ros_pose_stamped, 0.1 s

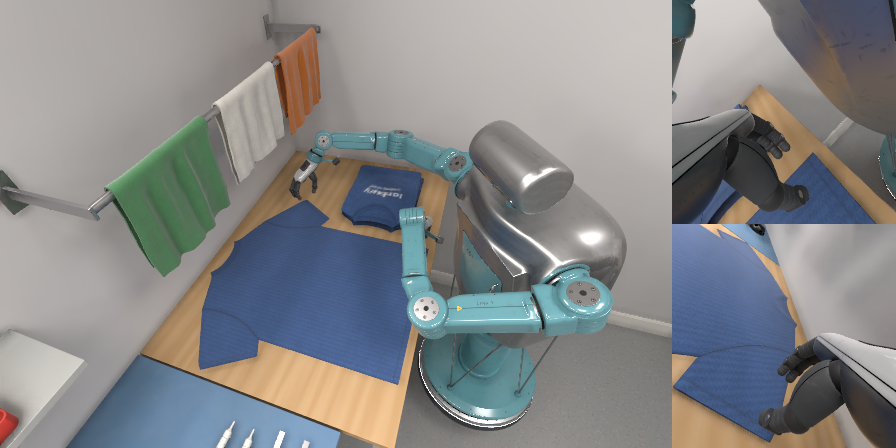R 562 -564 866, 1 1 -100, 95 32 2, 50, tips 15 15 124, 21 79 125, 4 80 125. L 229 -211 849, -1 -2 -100, 64 77 -2, 50, tips 15 -15 124, 21 -79 125, 4 -79 126. Base. Camera 646 521 1730, -13 -71 -69, -97 23 -6
right_pose: {position: {x: 0.5616, y: -0.5638, z: 0.8659}, orientation: {x: 0.585, y: 0.811, z: 0.008, w: 0.003}}
right_gripper: {position: 0.0499}
right_thumb: {thumb_x: 0.0150, thumb_y: 0.0146, thumb_z: 0.1245}
right_index: {index_x: 0.0211, index_y: 0.0792, index_z: 0.1255}
right_middle: {middle_x: 0.0042, middle_y: 0.0797, middle_z: 0.1254}
left_pose: {position: {x: 0.2290, y: -0.2106, z: 0.8494}, orientation: {x: -0.340, y: -0.940, z: 0.011, w: 0.003}}
left_gripper: {position: 0.0496}
left_thumb: {thumb_x: 0.0148, thumb_y: -0.0146, thumb_z: 0.1238}
left_index: {index_x: 0.0211, index_y: -0.0790, index_z: 0.1249}
left_middle: {middle_x: 0.0043, middle_y: -0.0795, middle_z: 0.1258}
base: {forward: 0.0000, left: 0.0000, turn_left: 0.000}

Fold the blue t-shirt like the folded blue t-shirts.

right_pose: {position: {x: 0.5706, y: -0.5730, z: 0.8498}, orientation: {x: 0.574, y: 0.819, z: 0.005, w: 0.005}}
right_gripper: {position: 0.0498}
right_thumb: {thumb_x: 0.0152, thumb_y: 0.0147, thumb_z: 0.1245}
right_index: {index_x: 0.0210, index_y: 0.0796, index_z: 0.1256}
right_middle: {middle_x: 0.0042, middle_y: 0.0789, middle_z: 0.1249}
left_pose: {position: {x: 0.2290, y: -0.2096, z: 0.8384}, orientation: {x: -0.356, y: -0.934, z: 0.011, w: 0.003}}
left_gripper: {position: 0.0499}
left_thumb: {thumb_x: 0.0148, thumb_y: -0.0143, thumb_z: 0.1238}
left_index: {index_x: 0.0210, index_y: -0.0791, index_z: 0.1249}
left_middle: {middle_x: 0.0043, middle_y: -0.0794, middle_z: 0.1259}
base: {forward: -0.0001, left: -0.0001, turn_left: 0.000}
